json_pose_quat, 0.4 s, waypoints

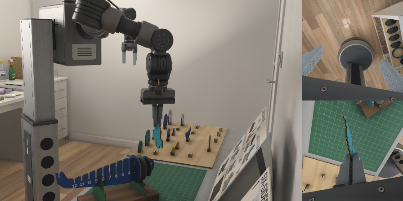R 78 -689 207, 1 0 -100, -93 38 -1, 3. L 500 168 333, 0 0 -100, 0 -100 0, 110. Base. Camera -604 -1583 515, 58 79 -20, 81 -59 3
{"right": {"position": [0.078, -0.689, 0.207], "rotation": [0.005, -0.559, 0.829, -0.001], "gripper": 0.003}, "left": {"position": [0.500, 0.168, 0.333], "rotation": [0.000, -1.000, 0.000, 0.000], "gripper": 0.110}, "base": [0.000, 0.000, 0.000]}

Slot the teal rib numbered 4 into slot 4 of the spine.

{"right": {"position": [-0.074, -0.744, 0.238], "rotation": [0.001, -0.688, 0.726, 0.000], "gripper": 0.000}, "left": {"position": [0.501, 0.168, 0.333]}}
